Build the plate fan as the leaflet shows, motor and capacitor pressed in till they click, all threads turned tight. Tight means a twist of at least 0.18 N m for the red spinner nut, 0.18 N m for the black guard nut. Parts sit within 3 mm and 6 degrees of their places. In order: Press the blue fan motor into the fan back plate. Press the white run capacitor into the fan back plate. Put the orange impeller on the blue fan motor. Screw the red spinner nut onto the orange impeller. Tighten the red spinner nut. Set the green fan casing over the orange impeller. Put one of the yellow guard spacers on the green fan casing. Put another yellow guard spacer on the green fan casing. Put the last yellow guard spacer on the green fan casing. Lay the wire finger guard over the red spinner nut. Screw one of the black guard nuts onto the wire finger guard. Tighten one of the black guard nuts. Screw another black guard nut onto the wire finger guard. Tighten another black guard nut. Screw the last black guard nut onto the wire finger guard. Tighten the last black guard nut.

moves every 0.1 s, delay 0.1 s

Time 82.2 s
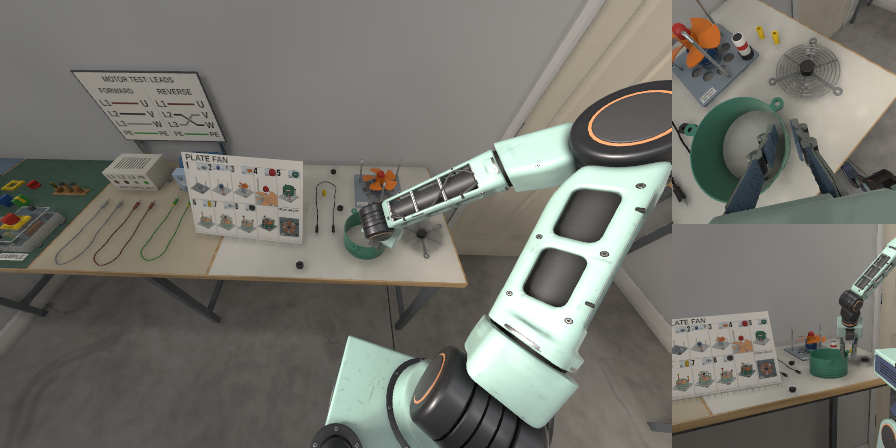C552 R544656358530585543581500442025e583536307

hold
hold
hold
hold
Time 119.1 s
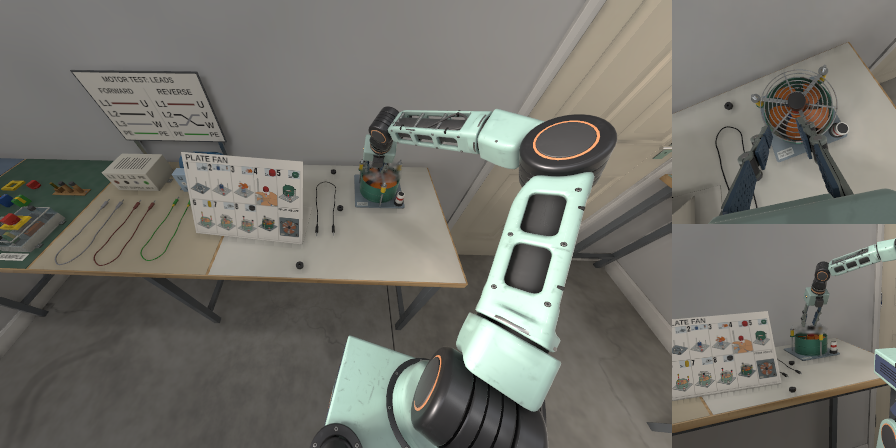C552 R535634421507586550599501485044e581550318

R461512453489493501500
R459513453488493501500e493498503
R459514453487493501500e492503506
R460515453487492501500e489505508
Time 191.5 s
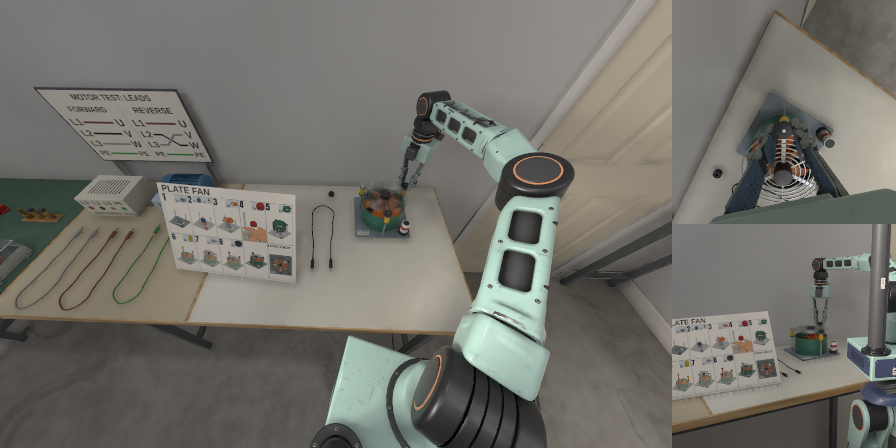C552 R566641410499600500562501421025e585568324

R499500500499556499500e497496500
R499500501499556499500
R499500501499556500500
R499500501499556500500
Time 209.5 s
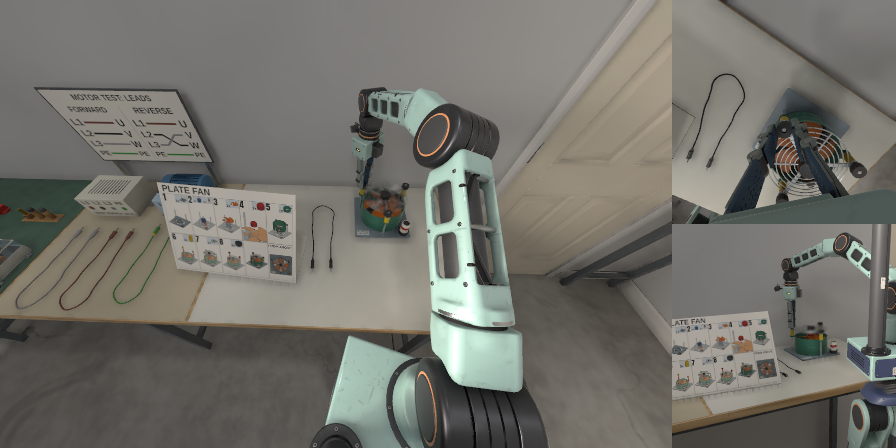C552 R526639412500600500578500563024e545550329

R502502500500516499500e493498499
hold
hold
R502502500500496500510
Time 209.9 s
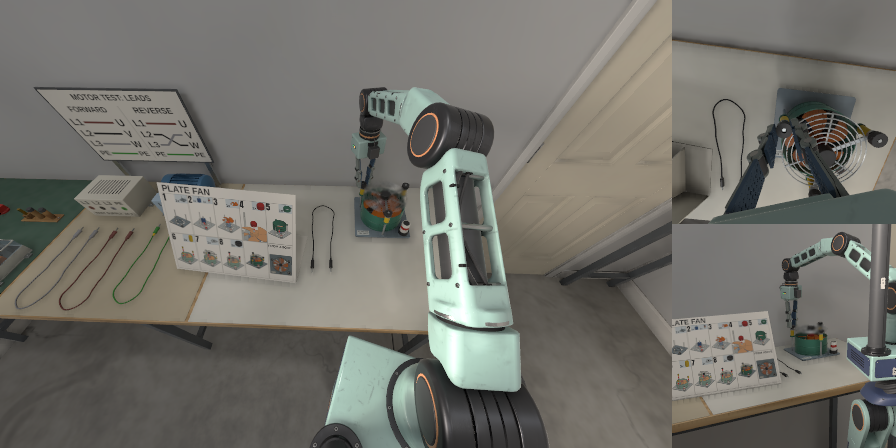C552 R526639412500600500594500535024e543549328

R502502500500476500509
R502502500500453499500
R500500500500442500500
R499499500500441500500
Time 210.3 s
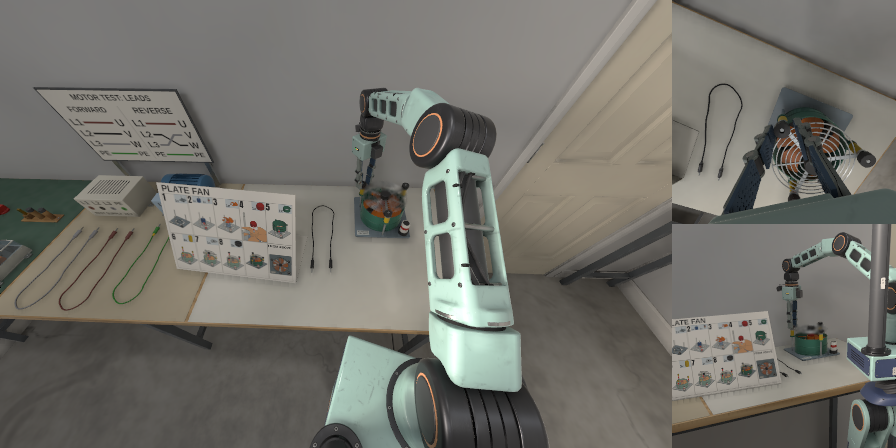C552 R526640412500600500575500566034e544549328

R500500500500441501500
R500500500500441501500e513504501
R501500500500440501500
R500499500500441501500
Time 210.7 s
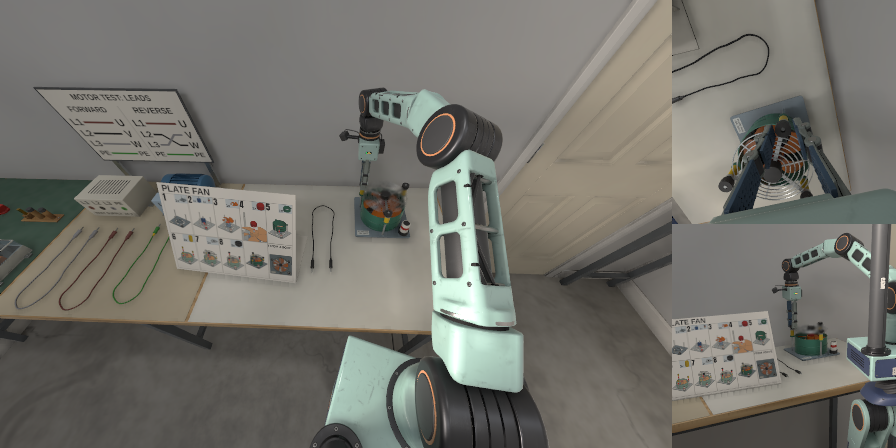C552 R526640412501600500496500600034e548551329

R499500500500441501500
R499500500501441500500
R500500500501441500500e511505501
R500499500500441501500
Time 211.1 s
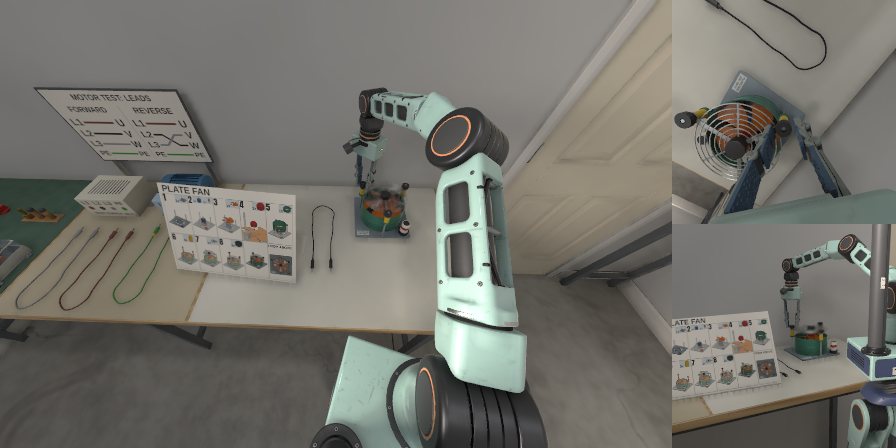C552 R526640412500600501419500559034e552552329

R501500500499441501500
R500500500500441500500
R499500500501441500500
R499500500500440501500e508509502
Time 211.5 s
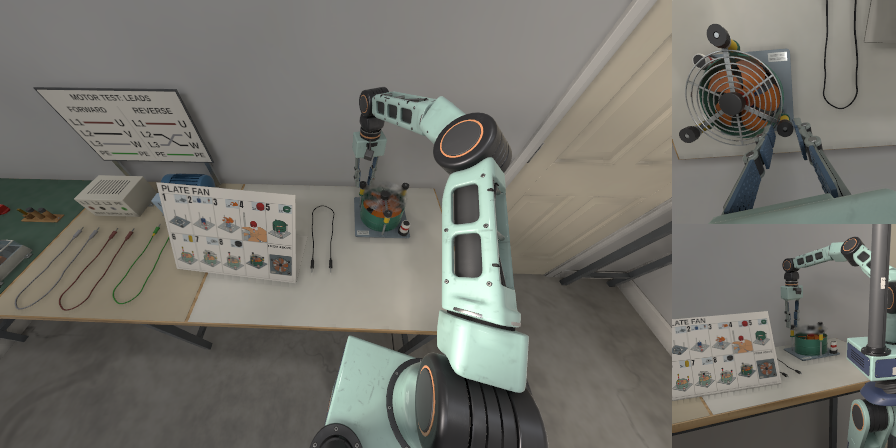C552 R526640412500600500404500474034e556555330

R500500501500440501500
R501500501500442500500
R500500499500441500500
R499500500500440500500e505510502
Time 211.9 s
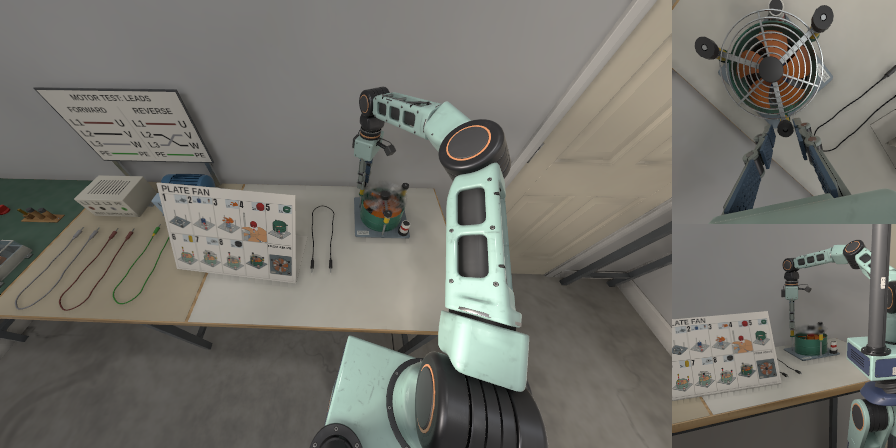C552 R526640412499600500460500408034e558558331

R500500500500441500500
R500500500500441501500
R500499500500441501500
R500500500501449500488
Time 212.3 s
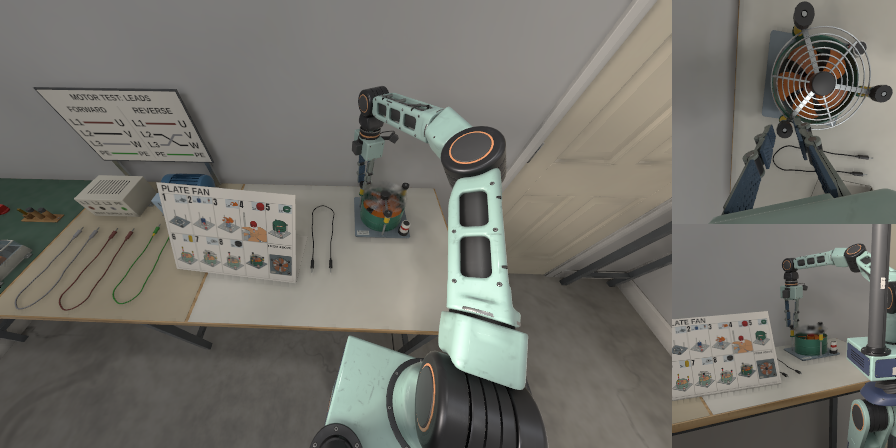C552 R526639412500600499547499412034e560562331

R500501500500491500500
R500500500500535500500e500499500
R500500501500556500500
R500500501500559500500
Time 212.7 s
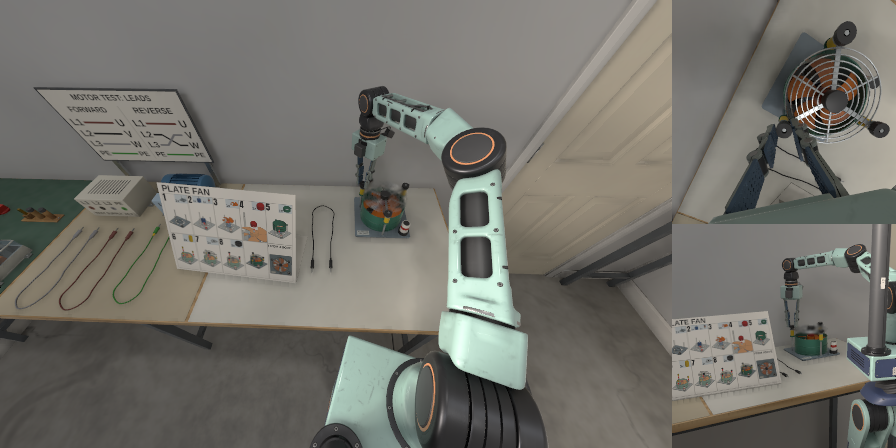C552 R526640412500600499561500421025e561562331

R499500501500559499496
R499500501500559499500e495494499
R499500502500559499500
R499500502500559500500
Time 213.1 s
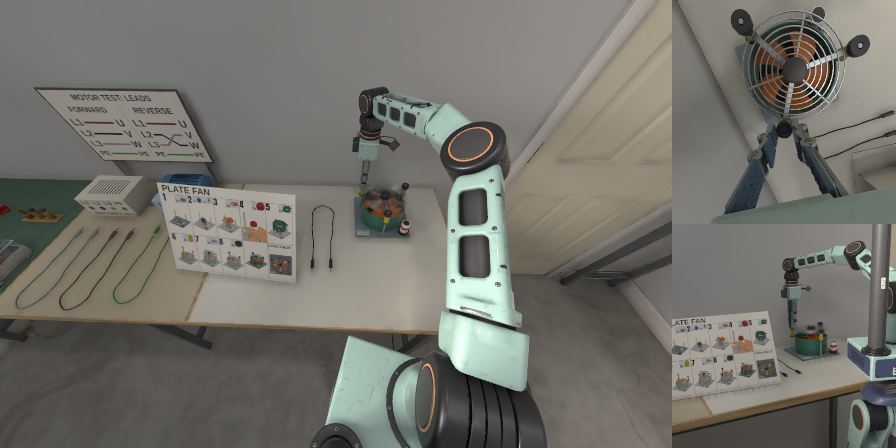C552 R526640412500600500477500403025e559559331

R500500502500560500500
R500500503500560500500e494494499
R500501503500560499500
R500501503500559499500
